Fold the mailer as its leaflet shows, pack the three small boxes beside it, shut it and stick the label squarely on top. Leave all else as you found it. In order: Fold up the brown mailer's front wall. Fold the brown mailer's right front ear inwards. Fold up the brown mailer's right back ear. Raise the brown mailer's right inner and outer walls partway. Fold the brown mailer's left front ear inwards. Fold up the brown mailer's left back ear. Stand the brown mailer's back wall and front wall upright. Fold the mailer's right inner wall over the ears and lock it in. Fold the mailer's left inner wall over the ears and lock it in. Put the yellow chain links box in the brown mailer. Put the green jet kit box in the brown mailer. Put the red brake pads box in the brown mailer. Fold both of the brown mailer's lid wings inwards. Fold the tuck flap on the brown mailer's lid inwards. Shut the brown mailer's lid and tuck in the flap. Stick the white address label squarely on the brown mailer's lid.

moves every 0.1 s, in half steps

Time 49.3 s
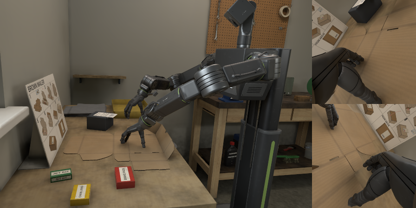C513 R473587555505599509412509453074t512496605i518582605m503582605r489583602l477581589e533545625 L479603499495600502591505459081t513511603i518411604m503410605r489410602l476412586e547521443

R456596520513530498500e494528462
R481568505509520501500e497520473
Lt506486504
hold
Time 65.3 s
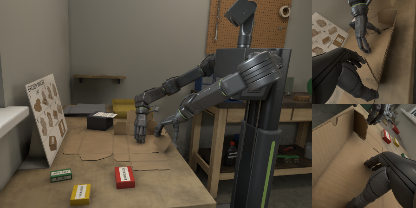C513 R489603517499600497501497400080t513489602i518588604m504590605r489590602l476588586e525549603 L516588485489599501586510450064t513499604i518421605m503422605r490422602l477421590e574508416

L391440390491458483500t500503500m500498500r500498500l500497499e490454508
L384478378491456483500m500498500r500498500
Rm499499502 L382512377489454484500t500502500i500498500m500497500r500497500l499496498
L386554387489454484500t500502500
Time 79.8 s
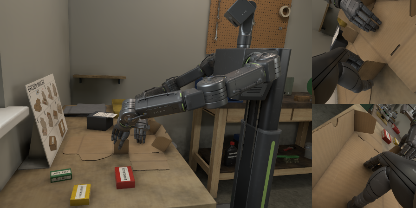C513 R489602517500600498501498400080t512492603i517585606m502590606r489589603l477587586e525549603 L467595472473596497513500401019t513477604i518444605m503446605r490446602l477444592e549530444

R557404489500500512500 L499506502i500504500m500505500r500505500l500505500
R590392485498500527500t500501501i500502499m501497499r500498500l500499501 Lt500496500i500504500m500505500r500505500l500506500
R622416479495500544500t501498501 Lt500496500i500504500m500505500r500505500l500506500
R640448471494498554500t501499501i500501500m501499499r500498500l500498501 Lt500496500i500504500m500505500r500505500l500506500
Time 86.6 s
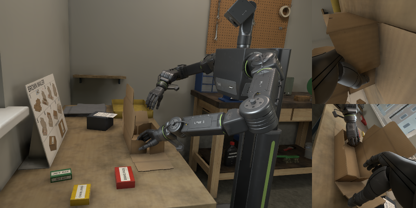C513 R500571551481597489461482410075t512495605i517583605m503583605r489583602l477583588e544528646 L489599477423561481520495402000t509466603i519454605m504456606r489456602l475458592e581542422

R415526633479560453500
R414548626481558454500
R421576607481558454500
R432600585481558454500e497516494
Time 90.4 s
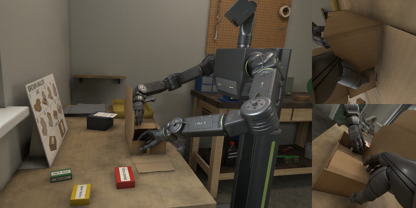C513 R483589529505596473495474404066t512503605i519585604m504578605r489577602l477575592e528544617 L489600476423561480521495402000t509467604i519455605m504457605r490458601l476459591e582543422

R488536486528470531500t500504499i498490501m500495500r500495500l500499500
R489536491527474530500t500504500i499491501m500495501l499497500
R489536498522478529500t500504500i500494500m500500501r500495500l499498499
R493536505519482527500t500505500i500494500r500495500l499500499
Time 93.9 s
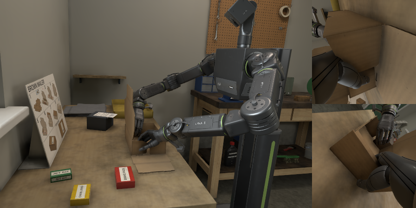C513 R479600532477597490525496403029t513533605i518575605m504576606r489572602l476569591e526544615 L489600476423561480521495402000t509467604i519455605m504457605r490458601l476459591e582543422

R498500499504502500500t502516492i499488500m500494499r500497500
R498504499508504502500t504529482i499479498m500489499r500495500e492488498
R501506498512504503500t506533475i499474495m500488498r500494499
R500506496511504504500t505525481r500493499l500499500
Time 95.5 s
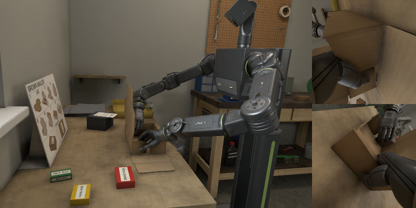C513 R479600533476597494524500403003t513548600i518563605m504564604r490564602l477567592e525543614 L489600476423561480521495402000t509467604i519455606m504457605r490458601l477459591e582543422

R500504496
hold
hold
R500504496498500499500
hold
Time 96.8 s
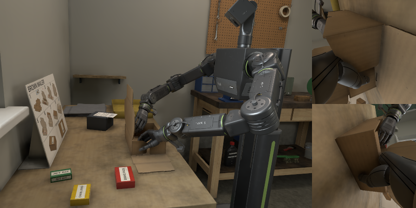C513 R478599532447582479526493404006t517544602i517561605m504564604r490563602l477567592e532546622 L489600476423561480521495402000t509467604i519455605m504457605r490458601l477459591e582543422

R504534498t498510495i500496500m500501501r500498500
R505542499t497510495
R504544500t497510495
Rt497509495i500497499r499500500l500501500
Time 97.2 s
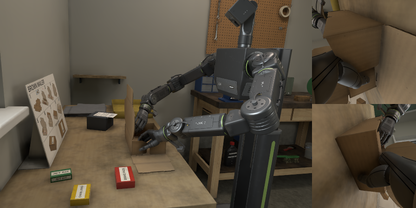C513 R478599532447582478526491404007t517543602i518561605m504565605r490562602l477568592e533547623 L489600476423561480521495402000t509467604i519455605m504457605r490458601l477459591e582543422

R496504500500500500500t497509496m500501500 L496504500500500500500
R496504500500500500500
hold
hold
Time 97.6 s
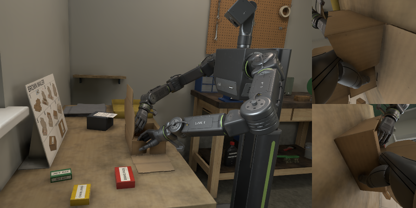C513 R478599532449583479525491404008t516543602i518561605m504566605r489563602l477569592e533547623 L489599476423561480521495402000t510467604i519454606m504457605r490458601l477459591e582543421

hold
R498504499500498504500r501499500l500501500 L499506497
R500506496504500498500t499504498i500499500r500499500 L500506496
R503506495510502492500t499500500i499500500r499500500l500499500 L503506490
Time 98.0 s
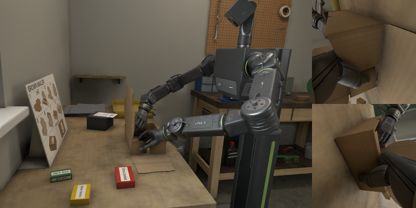C513 R478599532449584479525492404009t516542602i518562605m504566605r489563602l477569592e533547623 L489599476423560480521495402000t510467604i519454606m504457605r490458601l477459591e582543421

R505508491513504487500t500499500i500501500m500501500r500501500l500501500 L504506489
R508508491515504483500t500498500i500502500m500502500r500502500l500502500 L506506485
R509508489517504480500m500501500l500501500 L506506485t503484493i498509496
R509508489519504479500i500501500m500499500r499500500l500498500 L506508485
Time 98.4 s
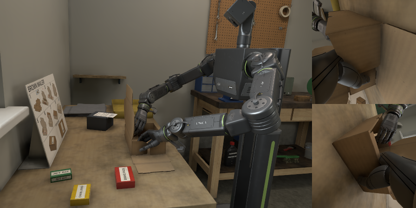C513 R479600531457589487523497403015t515538603i518565605m504567605r489565602l477570592e530546620 L490599475423561480521495402000t509467604i518455605m504456606r490457602l476459592e583542421

R509508489519506479500t501502499i500498500m500497500r500498500l500497500 L505512487
R509506489519506479500i500497500m500496500r500497500l500496500 L503518490
R511506490519506479500t502504498m500496500r500496500l500496500 L504524493i500507497m500506497l502501500
R509506489517504480500t503506498i500497500m500496500r500497500l500495500 L503528495
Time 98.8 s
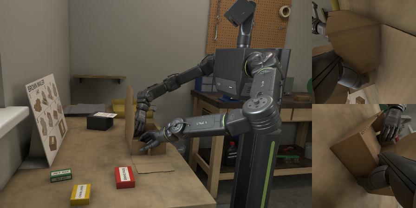C513 R480601530466594497520504402014t514536604i517563605m504563605r489562602l477565592e527545616 L490600474423561480521495402000t508467603i518456605m504456605r489457602l476458592e583542420

R508506491514504485500m500496500l500495500 L501528494t506483494i499508497l501501500
R504504493508502491500t504508497l500496500
Rt504510497r501499500l500496500
R503504495t505511496l500496500
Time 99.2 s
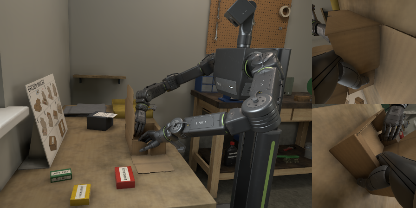C513 R481601530471596502519507402013t514535604i517561605m504561605r489560602l477560592e526544613 L490600474424562480521495402000t508467604i517456605m503457605r490457602l476459592e582541420

Rt505512496i500501500m500498500l500496500
Rt506512495
Rt501502499i500499500m500500501r500497500l500497499
Rt499498500i500497500m500501500r500494500l500499499
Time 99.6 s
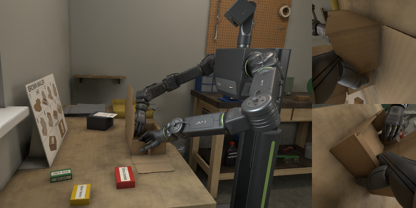C513 R481601530471596502519508402013t514535604i517561605m503560605r489559602l477556592e526544613 L490600474425563480521494402000t508467604i516456605m503457605r490457602l476459592e582541420

Rt499498500
Rt499499500i500497501r500500499
Ri500497501
Rt500500499i500496500
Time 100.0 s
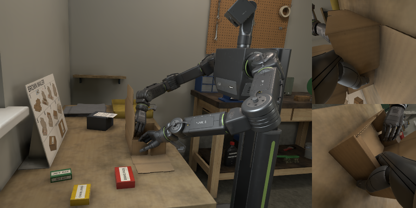C513 R481601530471596502519507402016t512531605i517558606m503561605r489558602l477556591e526545612 L490600474425563480521494402000t508467604i516456605m503457605r490457602l476459592e582541420

Rt501509497m500498500r500499500
Rt504526488i500487496m500493498r500498500l500499500
Rt506538476i500479492m500489496r501496499
Rt507539472i500479491m500490496r501495499l500498500
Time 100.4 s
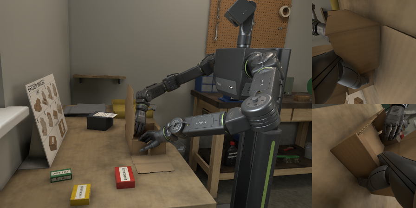C513 R481602531472596502519507402004t513538603i518553604m503555603r490556601l477556591e526545613 L490600474425563480521494402000t508467604i516456605m503457605r490457602l476459592e582541420

Rt507536474i499481492m500493498r500495499
R502500492497498498500l500498500
R503498495492498498500
R501498494488496497500i500481492
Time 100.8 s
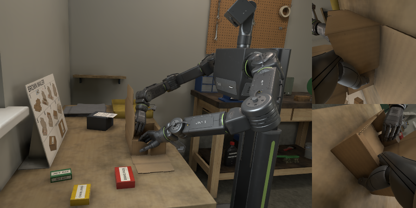C513 R481602531472596500520505402003t512538603i516553604m503554603r489555601l476554591e526545613 L490600474425563480521494402000t508467604i516456605m503457605r490457602l476459592e582541420

R500498496486496496500
R500496496486496496500
R503496495486498496500
hold
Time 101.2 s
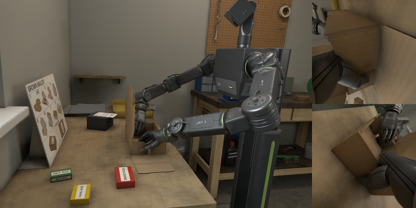C513 R481601531474596493522498402003t512538603i516553604m503554604r489555602l476555592e527546614 L490600474425563480521494402000t508467604i516456605m503457605r490457602l476459592e582541420

R501498494492500498500
Rt507535475m501493497r501495499
hold
hold
hold
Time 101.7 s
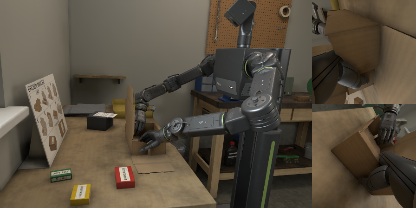C513 R481601531475596491522496403003t512538603i516553604m504554604r490555602l476555592e528546615 L490600474425563480521494402000t508467604i516456605m503457605r490457602l476459592e582541420

R505498491491498520500t506532478i501483493m500494497
R509498489485498542500t505527483i501486494m500496498
R510498487476498560500t504524487i501488496m500497499r500496499
R514498485474498564500t503522489i500490497m500498499
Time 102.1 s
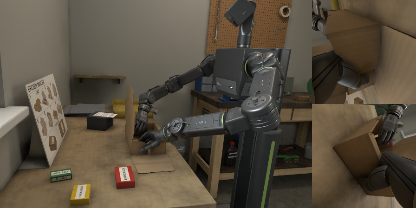C513 R481601530457589485523495403004t514535604i518551604m504553603r490553602l477554591e530547618 L490600474425563480521494402000t508467604i516456605m503457605r490457602l476459592e582541420

R513506487480496551500t501521490i500493498m500499500l500499500
R512516488485496533500t499522490i499496499m500501501r500499500l500501500
R508526491t498523489i499499499r500499500
R507534492t499525488i499497498m500501500
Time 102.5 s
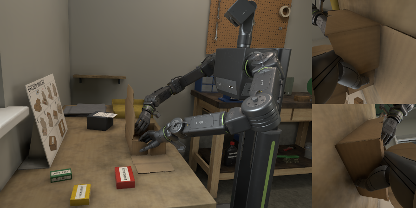C513 R482600529445581480524492403008t516530605i517549603m504554604r490551601l477555591e534550622 L490600474425563480521494402000t508468604i516456605m503457605r490457602l476459592e582540420

R506536494t499525489i500497499r500501500
Rl500499500
Rt500525489r500501500
Ri500498499r500499500
Rt500524489
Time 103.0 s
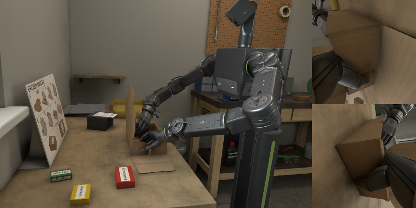C513 R482600529446582480523492403008t516530605i517549603m504554603r490552601l477554591e534550621 L491600474425562480521494402000t508467604i516456605m503457605r490457602l476459592e582541420

R500534496l500501500
Rr500501500
hold
R500532496t501528487i500496499m500499500l500499500
R502526497t503540475i500489495m500495498r500497499
R505520496t504543470i499486494m500494498r500496499l500498500
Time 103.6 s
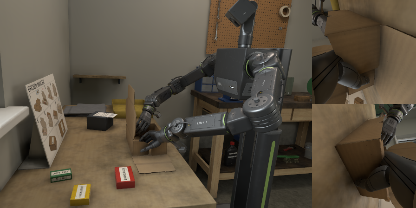C513 R482600529446582480523492403005t516531605i518548603m504551602r490551601l477554591e534550621 L491600474424562480521495402000t508467604i516456605m503457605r490457601l476459592e582541420

R505518496t505545469i499485493m500494498r500496499
Rr500497499l500498500
Rr501496499
R505520496
R503524495
R503528495
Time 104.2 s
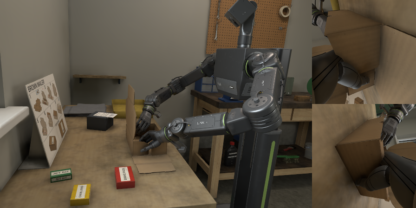C513 R482600529445582481523493403004t516532605i516548603m504549602r490550601l477552591e535550622 L491600474424562480521495402000t508467604i516456605m503457605r490458601l477459592e582541420

R503532495
R503534495
Rr500497499l500501500
hold
R503534495
Rl500499500
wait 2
R503536495t503539476i501489496m500499500r500498499
Rt502535481i501492497m500501500r500499500l500501500
R505542496t502531484i501494498
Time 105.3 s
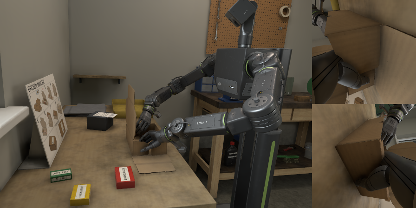C513 R482600529446582481523492403005t515531605i517548603m503550602r490550601l477552591e534550621 L491600474424562480521495402000t508467604i516456605m503457605r490458601l477459592e582541420

R505546496t501529486i500496498m500502501
R505548496t501527488i500497499m500502501r500499500
R495504497500500500500t501527488r500501500 L495504497500500500500
hold
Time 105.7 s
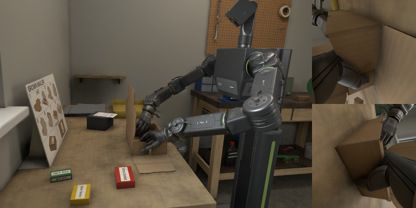C513 R483601529448584482522493403006t513531605i518548604m503552603r490551602l477553591e534550621 L491600474425563480521494402000t508467604i516456605m503457605r490458601l477459592e582541420

hold
Rr500498499
Rt502525489
Rt501523489 L499506497500500500500
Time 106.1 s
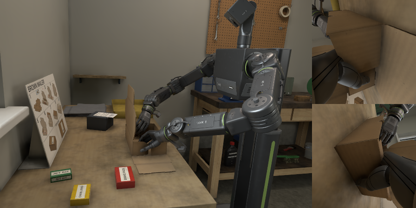C513 R482600529447583482522493403005t515532605i518549604m503552603r490551602l477553591e534550621 L491600474425563480521495402000t509467604i517456605m503457605r490458601l477459592e582541420

Rt500523490m500501500 L499506497502500497500
Rt500522490i499496498r500498500 L499504497501500494500
Rt500521491 L499504497501500494500
Lt504484493i500509496
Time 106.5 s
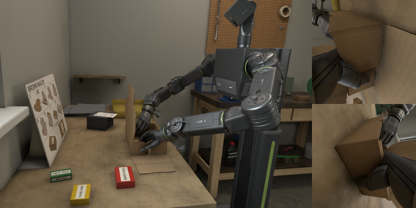C513 R482600529447583482522493403006t514532605i517549603m503553603r489551602l477553591e534550621 L491600474426565481521495402000t509467604i517455605m503457605r490458601l477459592e581539420

Ri500497499
Rt499521491
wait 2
Rt498517494i500498500m500501501r500499499
R501504498t498514495i500499500m500502501
R501502498t498513495i500501500m500502501
Rt498512496
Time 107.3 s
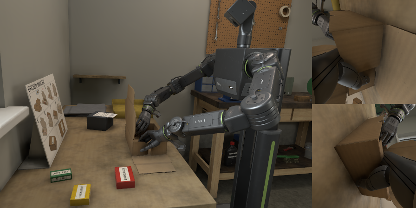C513 R482600529447583482522493403008t514532605i517550604m503555604r489552602l477553591e534550621 L490600474426565481521495402000t509467603i517455605m503457605r490458601l477459592e581538420

Rt497511496m500501500r500499500
Rt497510496m500501500
Rt499511496i500501500m500501500
Rr500499500
Rt499510497
Ri500501501 Lt503484494l499501500
Rt499510497l500501500
R501504498496496507500
R501508498496494511500m500501500
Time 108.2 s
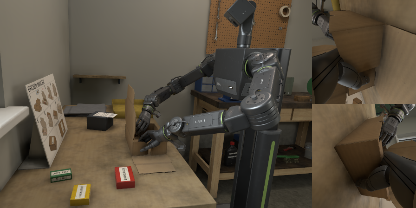C513 R482600529447582481523493403011t514531605i517553605m503556604r489552602l477554591e534550622 L490600474426565481521495402000t509467604i517455605m503457605r490458601l476459592e581539420

R501510498494492515500
R503514499493492517500
R503514499494494515500
hold
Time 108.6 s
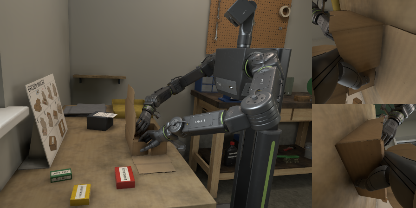C513 R482600528443579478525492404013t516529606i517553605m503557604r489551602l477554591e535550622 L491600474426565481521495402000t509467604i517456605m503457605r490458601l476459592e581538420

hold
hold
hold
hold
Lt503484494l501500499
hold
hold
L498504499
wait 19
Lm500506496l499500500
hold
hold
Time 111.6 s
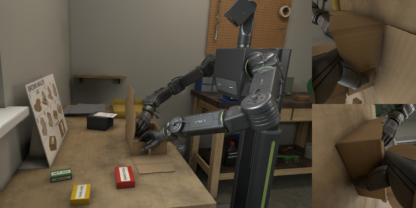C513 R482600528443579479525492404013t516529606i517553605m503557604r489551602l477554591e535550622 L491600474426565481521495402000t508467604i517456605m503457605r490458601l477459592e581538420

Lm501506497l501501500
hold
hold
hold
hold
hold
hold
hold
hold
Ll499501500
hold
hold
hold
hold
hold
hold
hold
hold
hold
hold
hold
hold
hold
hold
hold
Lt502485494l501500500
hold
hold
hold
hold
hold
Ll499501499
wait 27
Lt502485495i500509496m501505498l501501500
hold
hold
hold
hold
hold
hold
hold
hold
hold
hold
hold
hold
hold
hold
hold
hold
hold
hold
Lt503485494
hold
hold
hold
hold
hold
hold
hold
hold
hold
hold
hold
hold
hold
hold
hold
hold
hold
R504514500503498499500
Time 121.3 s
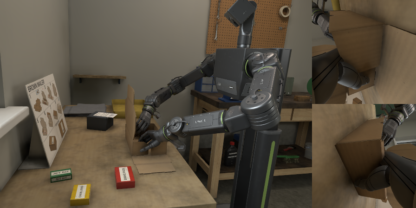C513 R482600528443579479525492404013t516529606i517553605m503557604r489551602l477554591e535550622 L491600474426565481521495402000t508467604i517456605m504457605r490458601l476459592e581538420

R504512500509500489500t497509497i500501500r500501500l499501500
R503510499515502479500t497502498m500499500r500503500l499502500
R503506499517502475500t498495499i500502501m500499501r500504500l500503500
R501502498519504472500t499493499r500504500l500503500
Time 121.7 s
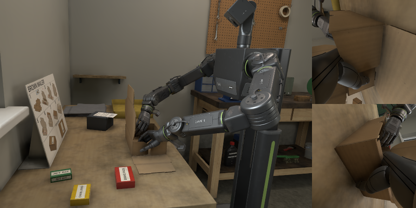C513 R482601528453587486523497403015t513528605i518555605m503556605r489554602l477556591e533549620 L490600474426565481521495402000t508467604i517456605m504457605r490458601l476459592e581539420

R501500498520504470500t500493499i500501500
R501496498521506468500t500496500
R503494499521506468500t500499500
R503496499517504475500
